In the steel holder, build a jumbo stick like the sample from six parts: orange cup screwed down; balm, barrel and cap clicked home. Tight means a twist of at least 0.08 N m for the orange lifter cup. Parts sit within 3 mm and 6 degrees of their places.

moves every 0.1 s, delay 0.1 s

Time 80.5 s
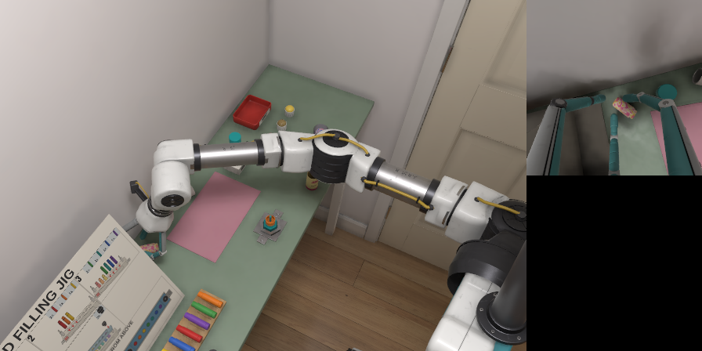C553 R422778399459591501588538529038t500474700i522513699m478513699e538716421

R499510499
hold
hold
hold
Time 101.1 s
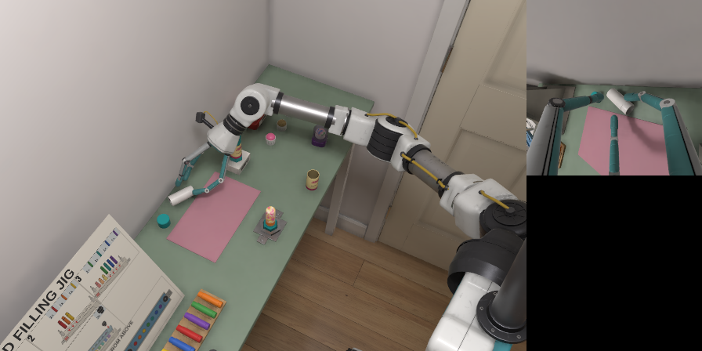C553 R448774445439571465557570543046t500471700i525514700m475515700e579737453

R495514496501500501500
R494520495
R494520496
R496515496
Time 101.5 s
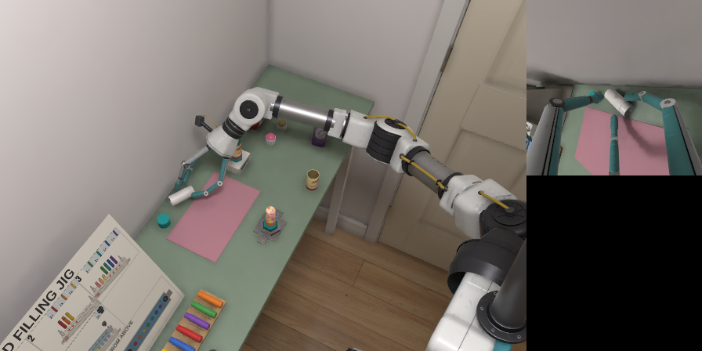C553 R447777444439571465556570544046t500471700i526515700m475515700e579739452

R498511497
hold
hold
hold
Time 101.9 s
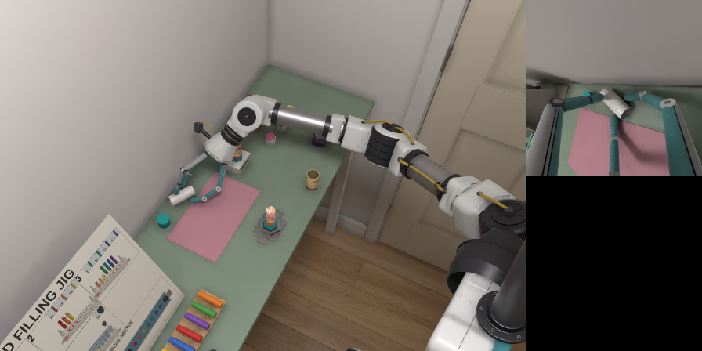C553 R446782443438571465556570544046t500471700i526515700m475515700e578741451

Rt500503500i497498500m503499500
Rt500506500i495497500m505497500
hold
Rt500506500i495497500m505497500
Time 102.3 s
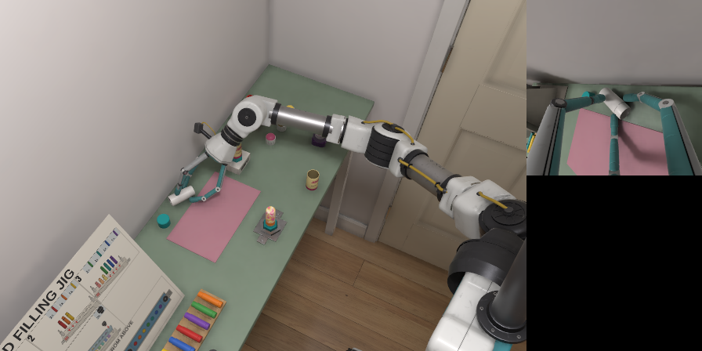C553 R446782443438571465556570544037t500475700i522513700m478513700e578741451

Rt500506500i495497500m505497500
Rt500506500i499500500m501500500
Rt500501499i497499499m502499499
Rt500510497i485492495m515492495
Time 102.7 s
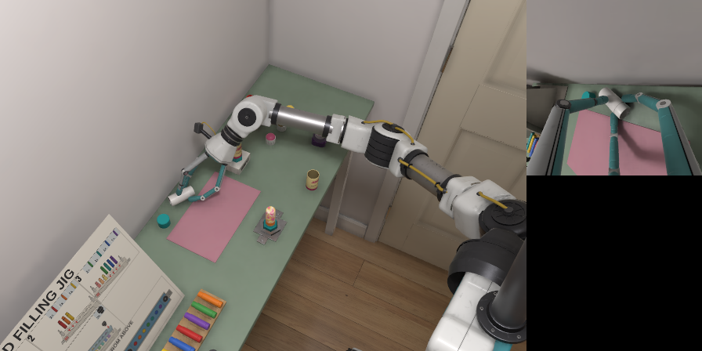C553 R446782443438571465556570544031t500481700i521512700m480511700e578741451

Rt500519493i473484489m527484489
Rt500525490i465481484m535481484
Rt500522491m535483484
Rt500517494i465486485m537485484
